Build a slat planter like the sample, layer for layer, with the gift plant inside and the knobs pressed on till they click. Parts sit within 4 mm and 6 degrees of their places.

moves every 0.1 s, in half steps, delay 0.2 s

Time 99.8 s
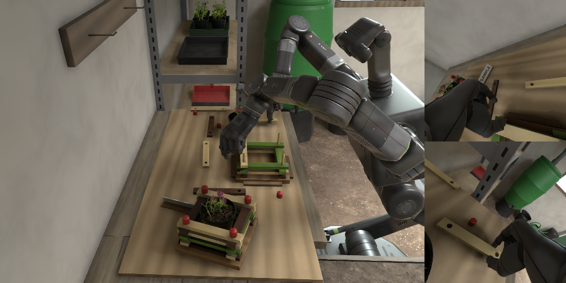C532 R557667557500600501505499600009t515529624i515561626m507545563r490542557l478541551e583589597 L515649470501600500581499558021t515478624i515428626m506457574r490460565l479461560e567577414

L468506452501438502500
L468504452500438500500e482518521
L471504453500440500500e476528517
L471508455498442501500e472540510
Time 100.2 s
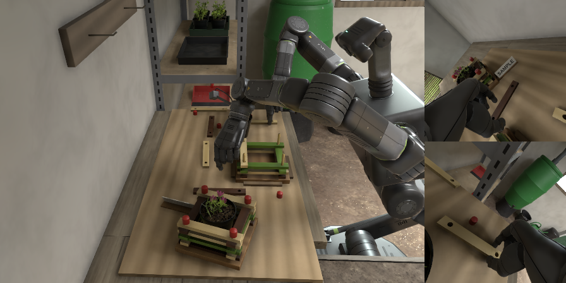C532 R557668557500600501505499600009t515529624i515561626m507545563r490542557l478541551e583590596 L508651459500600500546499589021t515478624i515428626m506457574r490460566l478461560e564580418

L478524463498454501500e471542508
L485532476501470502500
L493522487501486502500
L501508496
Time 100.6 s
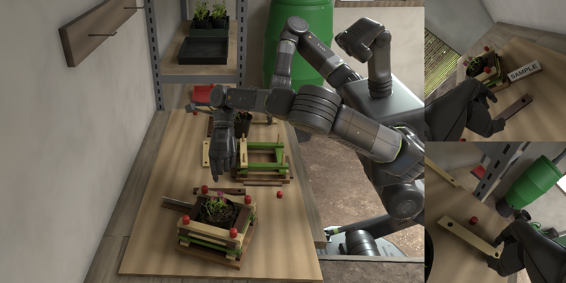C532 R557668557500600501505499600009t515529624i515561626m507545563r490542557l478541551e583590596 L502655451500600500510500600021t515478624i515428626m506457574r490460566l478461560e558587420

hold
L502498499500500500500
hold
Rt501509498i502490497r500501499
Rt500503499i500497499
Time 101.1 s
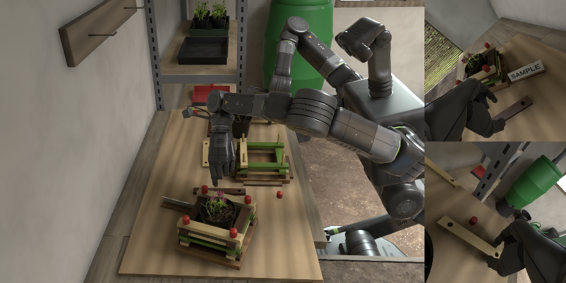C532 R557668557500600501505499600009t515529624i515561626m507545563r490542557l478541551e583590596 L502657450500600500506500600021t515478624i515428626m506457574r490460566l478461560e557589421

R501498497t500499500i500501500r500499500
Rt500499500i500501500r500499500
R502498499t500499500i500502500
Rt500498500i499503500
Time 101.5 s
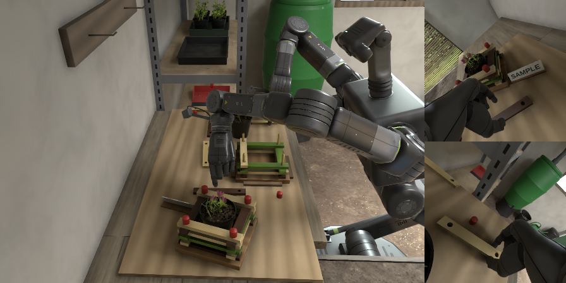C532 R557668557500600501505499600010t515528624i515562626m507545563r490542556l478541551e582590596 L502657450500600500506500600021t515478624i515428626m506457574r490460566l478461560e557589421

Rt500495500i499508500m500500502r500500502l500499501
R502496499t500492500i499512499m500499505r500499504l501498503
R502492499t500495500i500511499m500499504l501498505
R496478499t500499500i500504500m499499507r500499506
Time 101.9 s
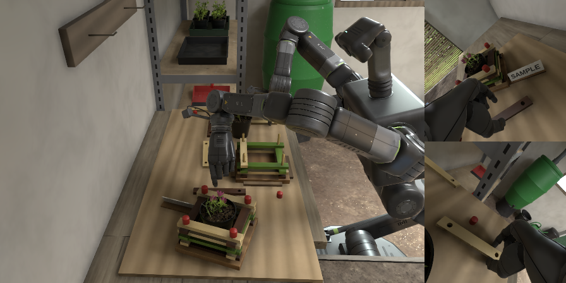C532 R557668557500600500505500600013t515526624i515564626m507545563r490542556l478541551e583590597 L502657450500600500506500600021t515478624i515428626m506457574r490460566l478461560e557589421

R487462498i500499500m499500506
R468458501i500497500m500500505r500500504l500500502
R450462503r500500502e499488490
R448470502r500500502l500500502e493490486
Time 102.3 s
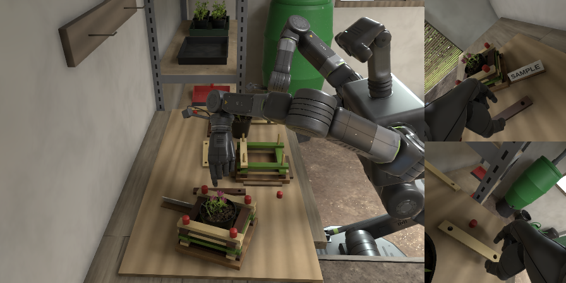C532 R556664557500600500505500600023t515521624i515574625m506543572r490540563l479539556e584589597 L502657450500600500506500600021t515478624i515428626m506457574r490460566l478461560e557589421

R460478499e492494488
R478488499l500500502e494498494
R494494500
hold
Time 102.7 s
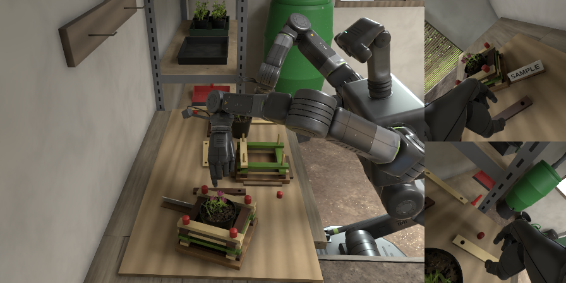C532 R546658557500600500505500600022t515521624i515573625m507543574r490540566l478539558e583587594 L502657450500600500506500600021t515478624i515428626m506457574r490460566l478461560e557589421

hold
hold
hold
R503522497498498501500t500501500
R504548494t501505499i501495499r500500499l501500499
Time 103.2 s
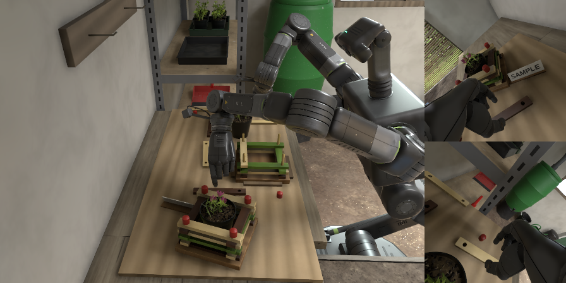C532 R544657557500600500505500600022t515521624i515573625m507543574r490540566l478539560e583587594 L502657450500600500506500600021t515478624i515428626m506457574r490460566l478461560e557589420

R503554497500498500500t500502500i500498500r499500500l501500500 L502498499
R501544497t500502500i500498500r500500499
R501524497t500505499i500495499m500500499r500500498l500500499
R504506499t500499500i500500501m500500501r501500500l500501500
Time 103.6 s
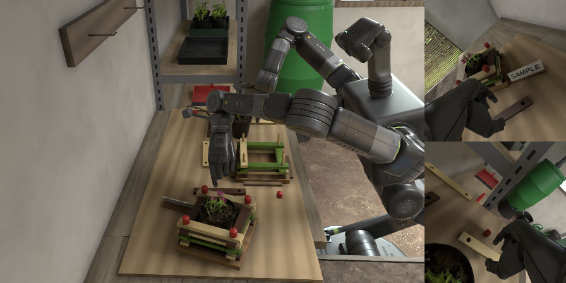C532 R545664557500600500504500600018t515524624i515570625m507543574r490540566l479539559e580590594 L502657450500600500506500600021t515478624i515428626m506457574r490460566l478461560e557589421

R504502499t500503500i501496500m499500500l500500499
Rt500507499i501491499m500500497r500501498l500500498
Rt500500501i500498500m500501501r500500501l500500501
R501500497t500502501i500496500
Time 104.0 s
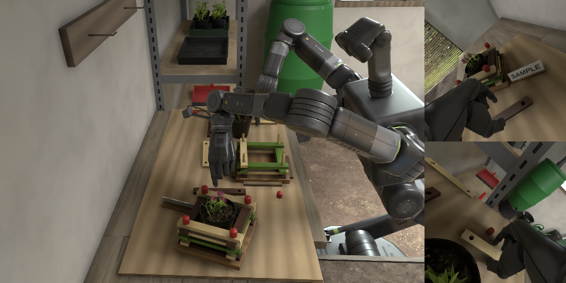C532 R545668557500600500504500600016t515526624i515569625m507543574r490540565l479539559e579592594 L502657450500600500506500600021t515478624i515428626m506457574r490460566l478461560e557589421

R503496497t500501501i500496500
Rt500504500i500495500
R501498497t500505500i500495500
R501500497i500494500
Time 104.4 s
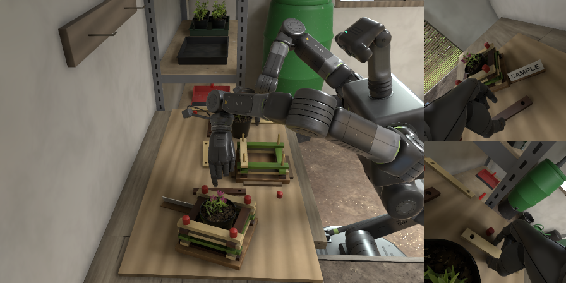C532 R545668557500600500504500600011t515529624i515567626m506544574r491540566l479539560e579592594 L502657450500600500506500600021t515478624i515428626m506457574r490460566l478461560e557589421

Rt500502499i500495499
Rt501508497i502489496m500500498r500500498l500500498
Rt501514495i503484494m500500497r500500497l501500497
R501502497t501516495i503484495m500500497
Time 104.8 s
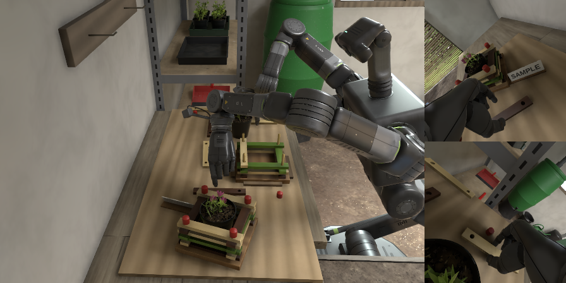C532 R545668557500600500504500600008t515532625i515566626m506544575r491540566l479539560e579592594 L502657450500600500506500600021t515478624i515428626m506457574r490460566l478461560e557589421

Rm500500497r500500497l501501497
Rm500500497r500500497
Rm500500497l500500498
Rm500500497r499500497l500500498
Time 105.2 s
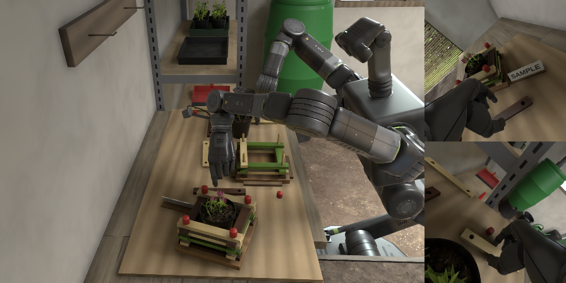C532 R545668557500600500504500600007t515533624i516564625m507544571r491540563l479540557e579592594 L502657450500600500506500600021t515478624i515428626m506457574r490460566l478461560e557589421

R502496499
R502470499m500500497r500501497l500500498e513482500
R502438499
R503410497t502515495m500500497r500501498l500501498
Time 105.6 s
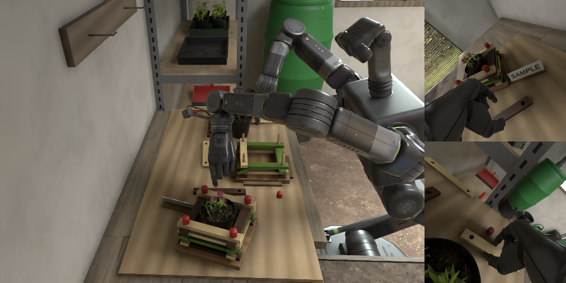C532 R545668557500600500504500600007t515533624i516564625m507544567r490540559l479540554e579592594 L502657450500600500506500600021t515478624i515428626m506457574r490460566l478461560e557589421

R503394497
R503390490500496500500e531460491
R503398478500488500500m500501499r500501499l500501499e524460483
R507416449500470500500e511462471
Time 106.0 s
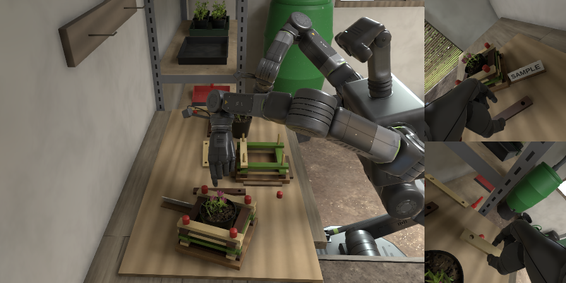C532 R545651557500600500504500600007t515533624i516564625m507544564r490541557l478541552e585585595 L502657450500600500506500600021t515478624i515428626m506457574r490460566l478461560e557589421

R512440419500454500500e499464460
R514470402502446499500r499502499e485470452
R513490393500440500500e478478449
R514502391500438500500e474484450
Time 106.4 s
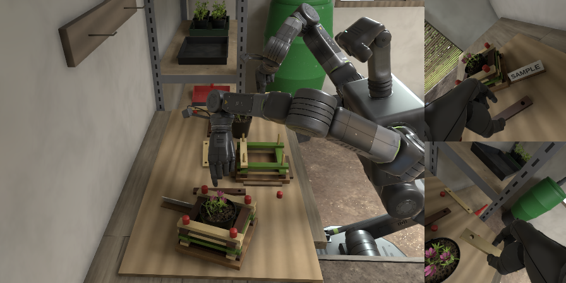C532 R546633546500600499483501599007t515533624i516564625m507545563r490542556l478542551e589576589 L502657450500600500506500600021t515478624i515428626m506457574r490460566l478461560e557589421

R515502393500438500500e474488450
R515502393500438500500e474492450
R513502392498438501500e474494450
R513502392498438501500e474498450
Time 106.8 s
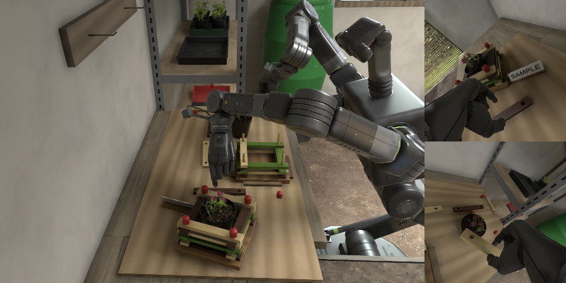C532 R549632524500600501442500581007t515533624i516564625m507545563r490543555l478542551e584572578 L502657450500600500506500600021t515478624i515428626m506457574r490460566l478461560e557589421

R515502393497438499500e474502450
R513502393497440499500e472506451
R512500396498442501500e473508452
R513502411498448501500e475510460
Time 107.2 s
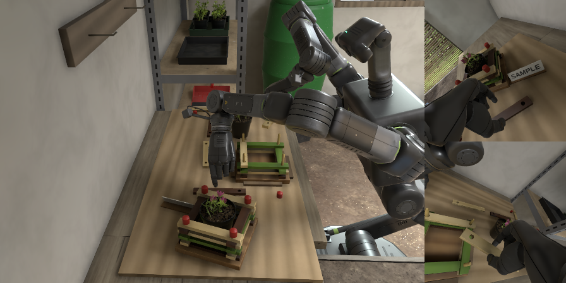C532 R552633500501600501411500546007t515533624i516564625m507545563r490543555l478542551e579571566 L502657450500600500506500600021t515478624i515428626m506457574r490460566l478461560e557589421

R511500428498458501500
R505498460498476501500
R502498489498492501500
hold
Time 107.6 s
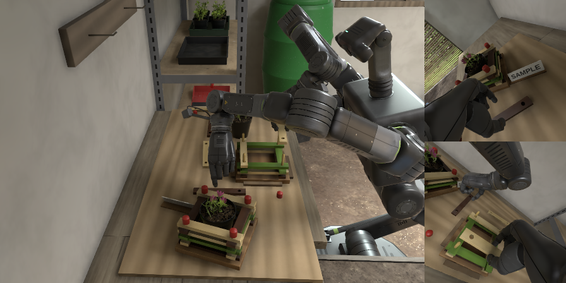C532 R555634481501600501400501509007t515533624i516564625m507545563r490543555l478542551e574572556 L502657450500600500506500600021t515478624i515428626m506457574r490460566l478461560e557589421

Rt503514495
hold
hold
R501500502
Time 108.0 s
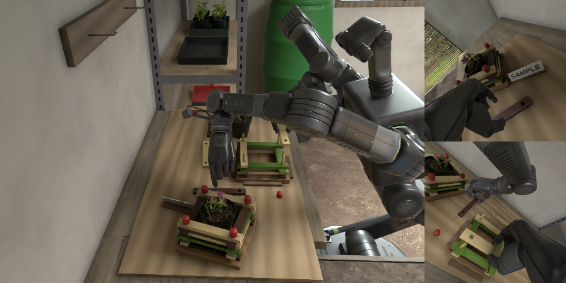C532 R555634479500600500400500506007t516533624i516564625m507545563r490543555l478542551e573572556 L502657450500600500506500600021t515478624i515428626m506457574r490460566l478461560e557589421

R501500504
hold
hold
hold
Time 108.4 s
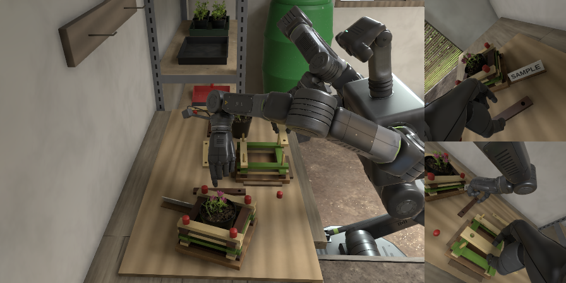C532 R555634479500600500400500506007t517533624i516564625m507545563r490543555l478542551e573572556 L502657450500600500506500600021t515478624i515428626m506457574r490460566l478461560e557589421

R505522502500496500500 L503524501t500497499i500504499
R505546502500494500500 L503548501t501493499i501508499m500500498r500500499l500499498
R503544501500494500500 L501556502t500498500i500502500m501500500r500500501l500500499
R503530501 L503544501t500495499i500505499m500500499r500500499
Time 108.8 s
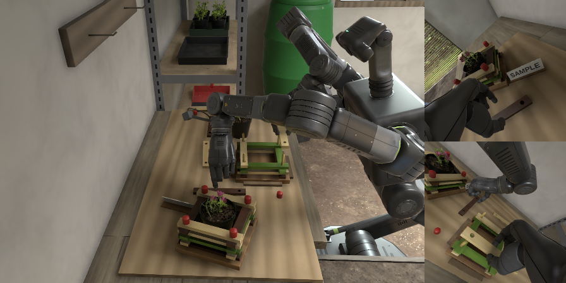C532 R555637480501600500400500504007t517533624i516564625m507545563r490543555l478542551e573573556 L502660450500600500506500600018t515476624i515430625m506457574r490460566l478461560e556590421

R504520501 L503524501t499503500i499497500m500500501r500500501l501500501
R504514501 Lt500503501
R503508501
L502500499i500496501
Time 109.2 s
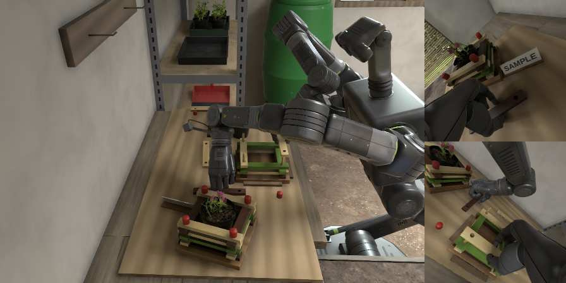C532 R555644480500600500400500502007t517533624i516564625m507545563r490543555l478542551e570576555 L502668450500600500506500600013t515473623i515434624m506457573r490460565l478461559e554594421

Rt500514496i502484495 Lt500503501i500497501
hold
R502502499 Lt500498500i499500500
R502520499 L503498501t500495500i500504500
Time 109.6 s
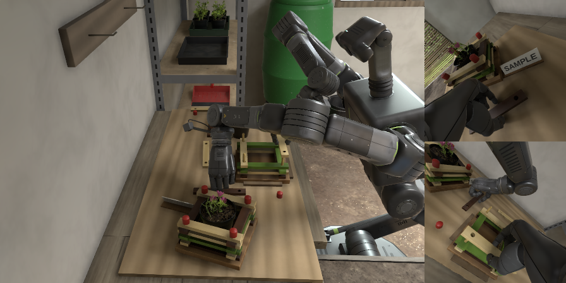C532 R555645480500600500400500502007t517533624i516564625m507545563r490543555l478542551e569576555 L502668450500600500506500600016t515475624i515431625m506457574r490460566l479461560e554594420

R502538499 L503496501
R503540501e490512489 Lt500494500i500505500
R503532501 Lt500494500i500505500
R503516501 L502498499t500494499i500505500
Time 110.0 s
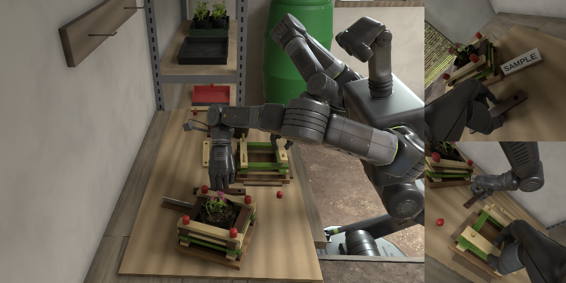C532 R555651480501600500400501502007t516533624i516564625m507545563r490543555l478542551e568578554 L502668450500600500506500600011t515471625i515434625m506457574r490460566l479461560e554594420

L502500499t500497499i500503499
Lt501491497i501508497m500500498r500500498l500500499
R502500499 L503502501t501485495i502514495m500500497r500500497l500500497
Lt502482494i503515495m500500497r500500497
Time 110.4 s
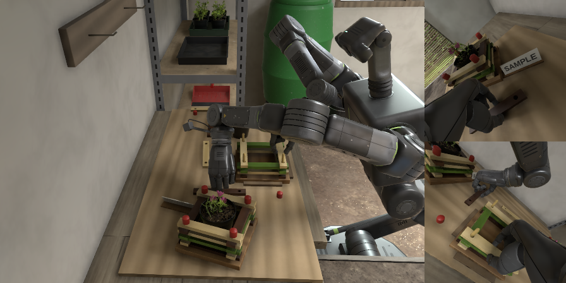C532 R555654480500600500400500502007t516533624i516564625m507545563r490543555l478542551e567579553 L502668450500600500506500600009t515470625i515436626m506457574r490460566l479461560e554594420

Lm500500497r500500497l501500497
L502500499m500500497r500500497
Lm500500497r500500497l501499498
Rt500511497i501488497 Lm500500497r500500497l500500498
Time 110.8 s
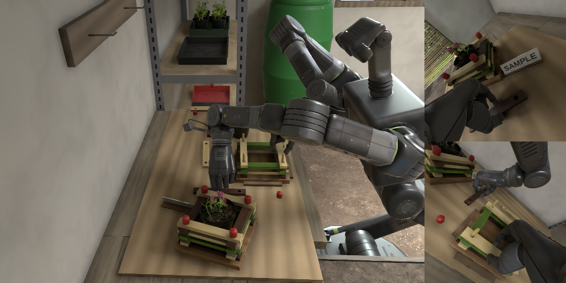C532 R555654480500600500400500502007t516533624i516564625m507545563r490543555l478542551e567579553 L502668450500600500506500600007t515468624i516437625m507456570r490460562l479461556e554595420

R503498501t500504499i500496499
Rt500499500i500501500 Lt502484495m500500497r500499497l500500498
Rt500499500i501501500
Rt500498500i501501500 Lm500500497l500499498
R500496500t500498500i500502500 Lm500499498r499499498
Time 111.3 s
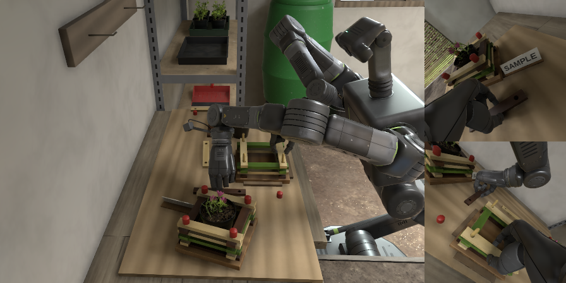C532 R555654480500600500400500502009t516532624i515566626m507545563r490543555l478542551e567579553 L502668450500600500506500600007t515468624i516437625m507456566r490460559l479460553e554595420

Rt500493500i500505500m500499502r500499501l500499501
R502496499t500492500i500506500m500499505r500499502l500500503
R501492502t499494500i499503500m500498507r500498506l500499504 Lr500498499l500499499
R494468508t499497500m500499507r500499504l501498506
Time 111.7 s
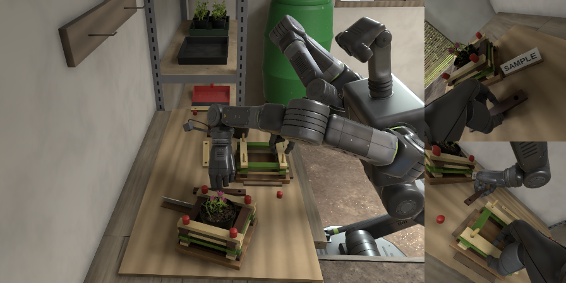C532 R555654480501600500400501502012t516530624i516568626m507545563r490543555l478542551e567579553 L502668450500600500506500600007t515468624i516437625m507456563r490459557l478459552e554595420

R484444521m499500505r500499506
R465440544500502500500t500499500r500499505l501500502
R445446566m500500502r500499503l500500502
R436450578m500500502r500500502
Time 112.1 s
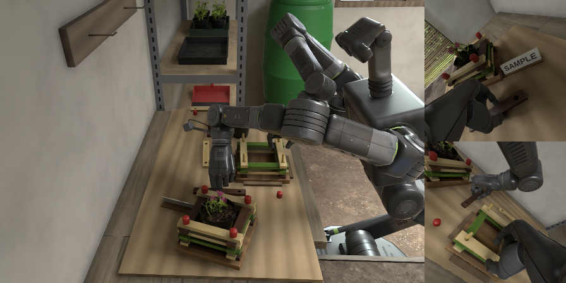C532 R553648482501600500400501502020t515523624i515572626m506543572r490541562l478540557e569578557 L502668450500600501506499600007t515468624i516437625m507455563r490457556l478458551e554595420

R437452580e526516580 L502496499
R435458580501502502500r500500501l501499501e528516573 L502474499e506486506
R433462581 L507444502
R433470581 L520420508
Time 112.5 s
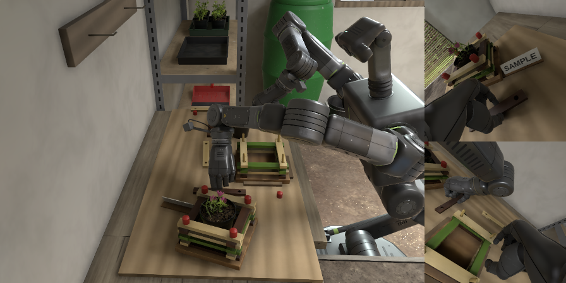C532 R540637497501600500400501503021t515522624i515572626m506543574r490540566l478540559e573580575 L502668450500600500506500600007t515468624i516437625m507455563r490457556l478458551e554595420

R434480583 L535414515
R432492583 L550422522
R430502584500502500500 L566434530e530454506
R429512582 L576446535
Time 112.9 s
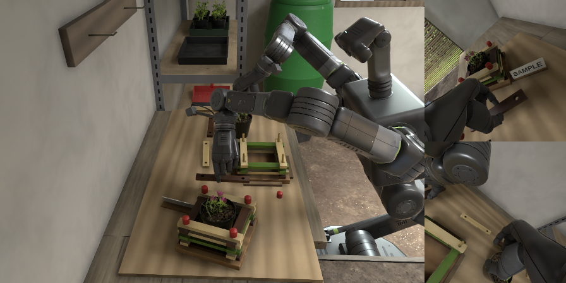C532 R527631512501600500400501504021t515522624i515572626m506543574r490540566l479539560e578586588 L504656451500600500506500600007t515468624i516437625m507455563r490457556l478458551e558587420

R431518582501502502500e506532530 L580454535
R434530578e505532526 L583458536499500498500
R439542573e499536522 L582460535
R452564555e497542520 L570466530
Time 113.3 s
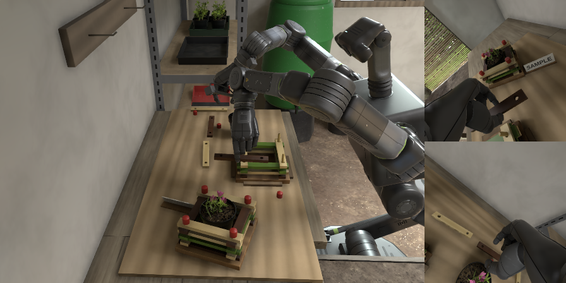C532 R509633533501600500400501505021t515522624i515572626m506543574r490540566l479539560e580594596 L520642459499600500506500600007t515468624i516437625m507455563r490457556l478458551e565577421

R467582539e495540517 L553472524
R483586519 L530484513t503484495i501515495
R495570504 L511492502
R501540497 L503500497
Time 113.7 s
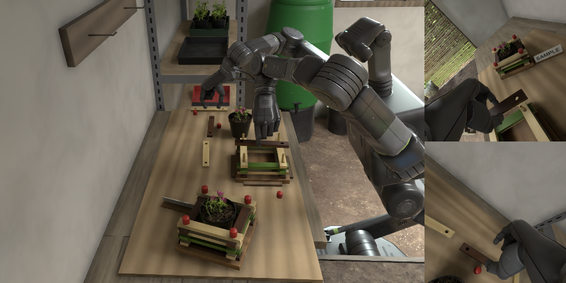C532 R499644545501600500400501505021t515522624i515572626m506543574r490540566l479539560e579602601 L534635465500600500506500600007t515468624i516437625m507455563r490457556l478458551e570571423

hold
hold
hold
hold
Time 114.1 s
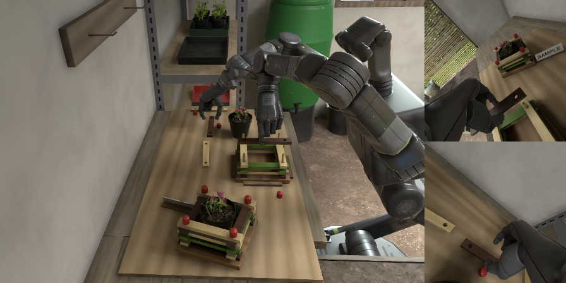C532 R497657546500600500400500505021t515522624i515572626m506543574r490540566l479539560e578606602 L536634467500600500506500600007t516469624i515437625m507455563r490457556l478458551e571570423

hold
R501498497
R501496496
hold
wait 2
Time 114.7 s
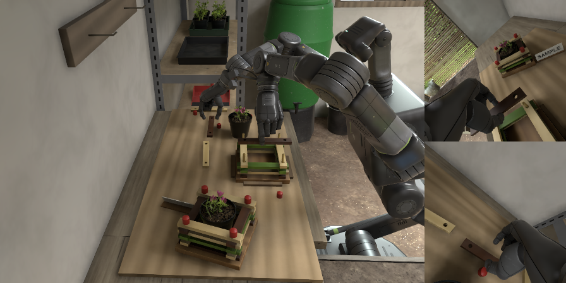C532 R497657546500600500400500505021t515522624i515572626m506543574r490540566l479539560e578606602 L536634467500600500506500600007t516469624i515437625m507455563r490457556l478458551e571571423

R501524497498502501500t500501500i500498500 L501522497500506500500
R501548497t500505500i501494499m500500499r500500499l500500499 L502544499499510498500
R501556497t500501500i500497500m500501500r501500500l500501500 L500546500501508497500t500484495
R502544499t500502500i500496500r501500500l501500500 L502530499
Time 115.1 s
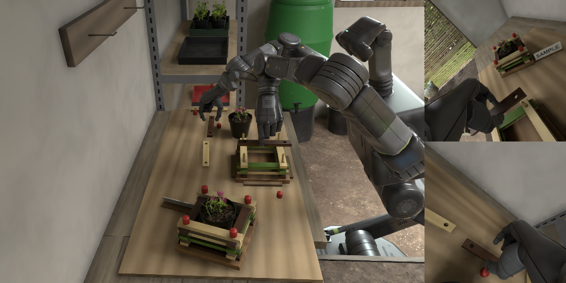C532 R497659546500600500400500506021t515522624i515572626m506543574r490540566l479539560e578607602 L536635467500600500507500600007t516469624i515437625m507455563r490457556l478458551e570571423

R504524499t500507498i501491498m500500499r500500499l500500499 L503520497
Rt500502500i500497500m500500501r499500500l500499500 L503516497
Rt500499500i500501500m500500501
Ri499504501l500500501
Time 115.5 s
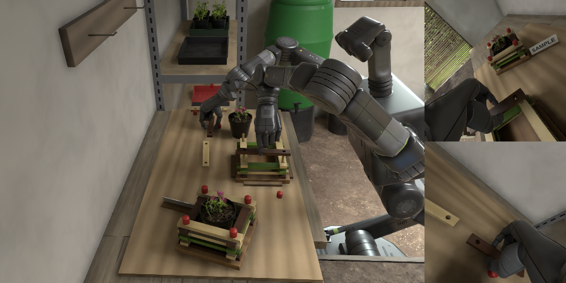C532 R497668546500600499400500506011t515528623i516565625m506543573r490540565l479539559e577611602 L536644467501600500511500599007t515468624i515437625m507455563r490457556l478458551e567574423

Rt500498501 L502498499
Ri499505501
Rt500501501i500500501 L502502499
R500500500t500505500i500496500 L501514497
R500498500i500495500 L501526497
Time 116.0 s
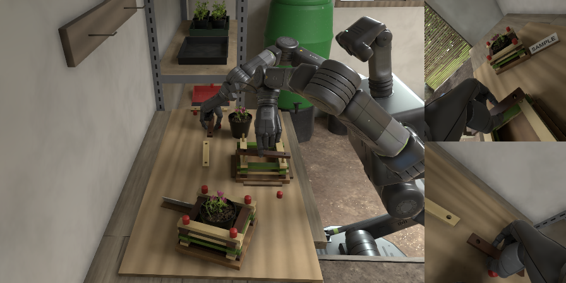C532 R497668546500600499400500506013t515526624i515566625m506544574r490540566l478539560e577611602 L536645467502600500511500599007t515468624i515437625m507455563r490457556l478458551e567575423

R502500499t500506500i501494500 L499528498
R502502499t500501500i500498500 L502524499
R504502499t500506498i501493498m500500499r500500499l501500499 L504512499
Rt501513496i502487496m500500497r500500497l501500497
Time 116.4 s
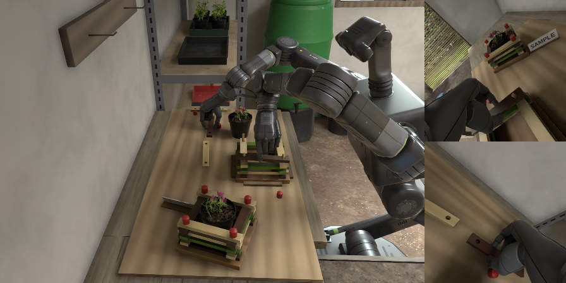C532 R497668546500600499400500506010t515529625i515564626m506544574r490540566l478539560e577611602 L536649467502600500511500599007t515468624i515437625m507455563r490457556l478458551e565577423

Rt501517495i502483494
Rt501515495m500500497r500500497l501500497
R504502499t501516495i503482494m500500497r500500497l501501497
Rm500500497
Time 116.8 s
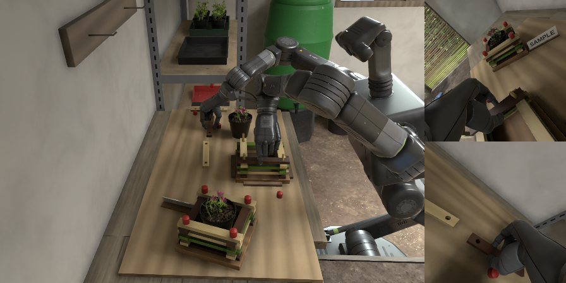C532 R497668546499600499400499506007t515531624i515563626m506544572r490540563l479539557e577611602 L536651467502600500511500599007t516468624i515437625m507455563r490457556l478458551e565577423

Rm500500497r500500497l500500498 Lt501488497i502512497
Rm500500497l500500498 Lt500496499i501504499
Rm500500497r500501497l500500498 L502496499t500501500i500499500
Lt500501500
